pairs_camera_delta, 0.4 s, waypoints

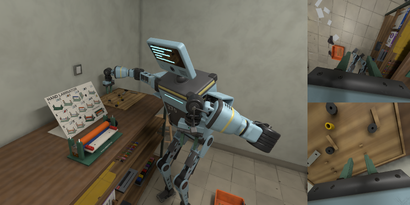R -449 -106 1761, -5 91 41, -60 30 -74, 35. L 159 197 805, -6 91 41, -93 -20 32, 48. Base. Camera 719, 5 -91 -41

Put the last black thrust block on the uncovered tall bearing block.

R: position x=+0 y=+0 z=+0 rotation rx=+0.1 ry=+0.0 rz=+0.1 | L: position x=+0 y=+0 z=+0 | base forward=-4 left=-2 turn_left=-0.3
